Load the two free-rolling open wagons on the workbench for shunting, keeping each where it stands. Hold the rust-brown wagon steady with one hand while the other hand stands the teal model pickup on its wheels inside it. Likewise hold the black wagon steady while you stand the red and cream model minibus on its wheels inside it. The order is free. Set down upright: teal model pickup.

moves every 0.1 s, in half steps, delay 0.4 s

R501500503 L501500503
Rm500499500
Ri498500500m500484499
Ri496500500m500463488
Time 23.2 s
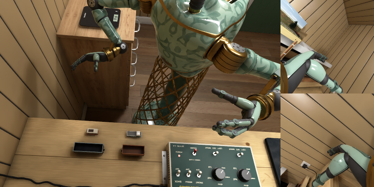C560 R457654368473485405405517524081t513490603i518589604m503590605e465624433 L551589297403490523520521596081t513510603i518411604m503411605e637618342

Ri496500500m501452468
Ri497500500m502462463
Rm502482471
hold
Rm500498494
Rm500500496
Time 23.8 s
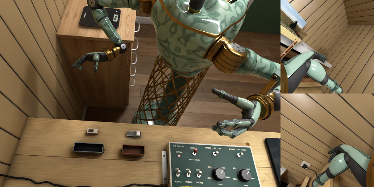C560 R457654368473486405405517524066t513490603i514589604m504547587e465624433 L551589297403490523520521596081t513510603i518411604m503411605e637618342

Lm500501500
Li498500500m500516499
Li496500500m500537488
Li496500500m501548468
Li497500500m502538463
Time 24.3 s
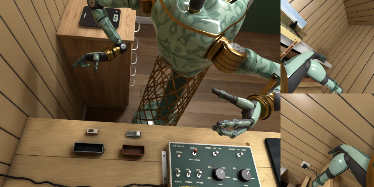C560 R457654368473486405405517524061t513489603i513589604m505536564e465624433 L551589297403490523520521596081t513510603i518411604m503411605e637618342

Lm502518471
hold
Lm500502494
Rt500501500 Lt500499500m500500496
R503500499501498503500t500509501i499492501 L498502504496502498500t500491501i499508501
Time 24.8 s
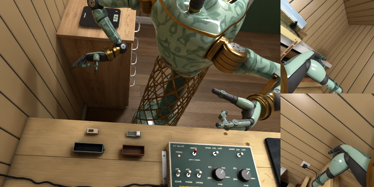C560 R457654368473486405405517524061t513489603i513589604m505537563e465624433 L551589297403490523520521596062t513510603i514411604m505461574e637618342

R505498493503494503500t500511501i499489501 L496506505493502495500t500488501i499511501
R508498486506490507500t500515501i500487501 L494512504490504492500t500485501i500513501
R511498479507486509500t500513500i500487500 L489518506488506488500t500487500i500513500
R514496471510480513500t500505501i500495501m500500499 L484522506483508484500t500488500i500513500
R519494465514476514500t501517499i501483499m500500498 L482526508478510480500t500487500i500512500
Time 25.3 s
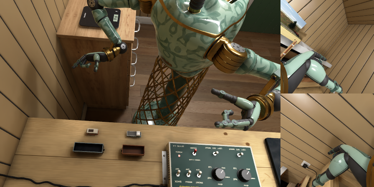C560 R457654368474486405404516524058t513492604i513587604m505537563e465624433 L551589297403491523521522595058t513508604i513413604m505463563e637619341

R521492459515474517500t500503500i500498500m500499500 L481530509474512478500t500488500i500512500
R522492457515472517500t500516498i501486498m500500499 L480532511474512478500t499500500i500501500
R521492459515472517500t499496500i499504500m500500501 L478532510474512478500t500492498i501510498m500500498
R521492459514472519500 L478532510473512476500t500499500i500504500m500500499
R522492457514472519500 L478532512473512476500t500497500
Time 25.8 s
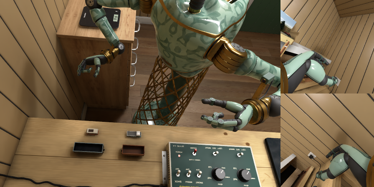C560 R462653359493494400400504507028t513512605i513566606m505537562e464622431 L547596298405510530532534588025t513487605i513435605m505463563e636620337

R522492457515472517500i500503500 L476532512474512478500t500498501m500500501
R522492457515472517500 L476532510474512478500t501488497i501511497m500500499
R522492457516472518500 L478530510473512476500t500498500i500501500m500500501
R522492457516472518500 L478530512473512476500i500498500
R522492457515472517500 L478532512474512478500
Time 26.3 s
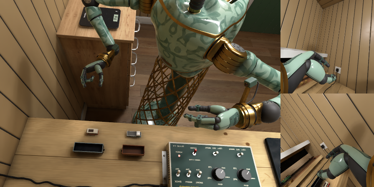C560 R468651346519509402403487480029t512511605i512568605m505537562e462616426 L540606300414538535550546573016t513482604i513442605m505463562e634618330

R522492457515472517500 L478532512474512478500
R523492455514474519500 L477532514472510478500
R523490455514474519500 L475532513472510478500
R523490455515472517500 L475532513475512477500
R523490455515472517500 L478532512475512477500
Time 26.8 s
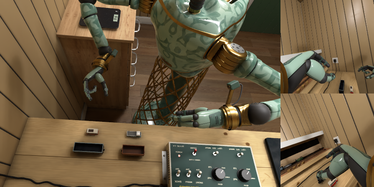C560 R475650334542528414415477452030t512510605i513568605m505537562e461608419 L534615302429563531568549554013t513479604i513443605m505463563e631613322

R522492457515472517500 L477532514472512478500
R524492458515472517500 L475532513472512478500
R525490456514472519500 L475534513474512478500
R527490455514472519500 L477534514474512478500
R525492454515474517500 L476532516473512476500
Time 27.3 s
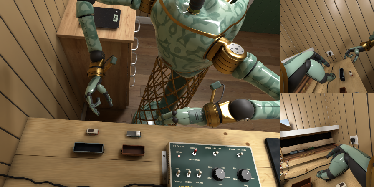C560 R482648321556548432436473428030t512510605i513568605m505537562e463600408 L528625305448583519583544534014t513479604i513442605m505463563e625608313

R523492455515474517500 L474532515473512476500
R525492456514474519500 L475534513474512478500
R528492458515474517500 L477534514474510478500
R528492460515474517500 L479532515474510478500
R525494465514476514500 L480528516477510482500
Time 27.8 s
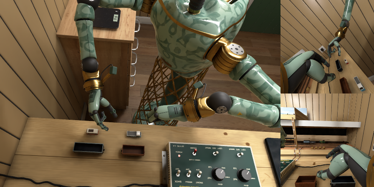C560 R488647309561564454459476412030t512510605i513568605m505537562e467596396 L522634307467594503594532515014t513479604i513442605m505463563e613607303

R522494472511482511500 L483524515482510486500
R517494481507486509500 L486520512486508488500
R511496489504490506500 L490514509489504491500
R508498497503494503500 L495508507493502495500
hold
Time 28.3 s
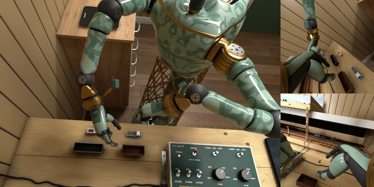C560 R494645296557580481488485402030t512510605i513568605m505537562e486590375 L516644309487597481599513499014t513479604i513442605m505463563e597605296

hold
hold
hold
hold
hold
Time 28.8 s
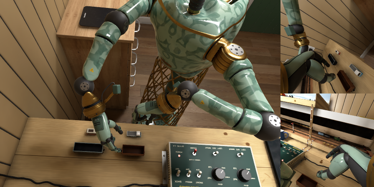C560 R496645293555583488496489401030t512510605i513568605m505537562e492596370 L514647310492596474600507495014t513479604i513442605m505463563e590605294

L500500506
L499500508
hold
hold
hold
R503504508 L500504504
